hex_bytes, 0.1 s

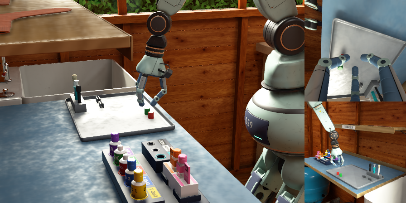R -26 433 1301, -19 98 -7, -98 -19 -6, 32, tips 0 -24 147, 21 12 147, -21 12 147. Base. Camera 512, 0 32 95, 100 1 0

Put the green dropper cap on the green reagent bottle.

71E7D981A800800800C4D800800800800800800800800800800800800
